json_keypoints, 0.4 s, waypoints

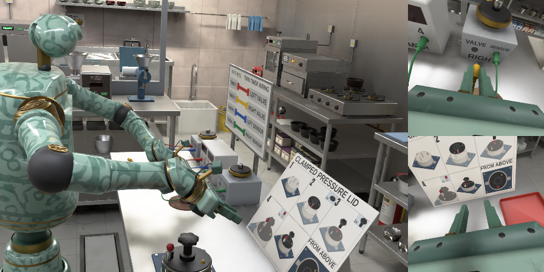R 536 -441 192, 83 1 -56, 0 -100 -1, 34. L 597 62 70, 83 -5 -56, -5 -100 1, 13. Base. Camera 154 -1380 708, 28 91 -29, 96 -27 7
{"right": {"points": [437.2, -442.1, 259.5, 536.3, -414.5, 192.1, 536.5, -468.2, 191.8]}, "left": {"points": [497.1, 67.0, 136.8, 595.9, 45.3, 70.2, 597.5, 77.8, 69.9]}, "base": [0.0, 0.0, 0.000]}

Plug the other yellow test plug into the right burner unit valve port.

{"right": {"points": [437.2, -442.1, 259.4, 536.3, -414.3, 192.1, 536.6, -468.0, 191.8]}, "left": {"points": [517.9, 64.7, 126.6, 616.4, 53.0, 58.2, 616.6, 73.0, 58.1]}}
